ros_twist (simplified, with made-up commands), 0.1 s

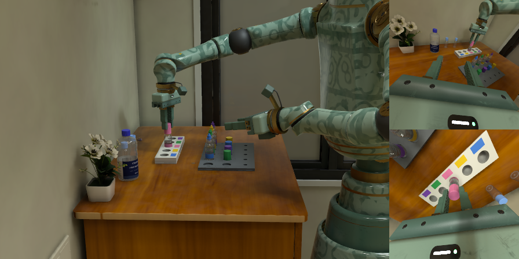R 616 -313 101, 0 0 -100, 61 79 0, 24. L 439 75 191, 70 -69 -20, -70 -71 0, 52. Base. Camera 666 1384 520, -8 -96 -25, -100 9 -2

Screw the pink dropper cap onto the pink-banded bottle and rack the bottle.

right_twist: {linear: {x: 0.000, y: 0.000, z: 0.000}, angular: {x: 0.00, y: 0.00, z: 0.00}}
right_gripper: {position: 0.014}
left_twist: {linear: {x: 0.000, y: 0.000, z: 0.000}, angular: {x: 0.00, y: 0.00, z: 0.00}}
left_gripper: {position: 0.052}
cmd_vel: {linear: {x: 0.000, y: 0.000}, angular: {z: 0.00}}
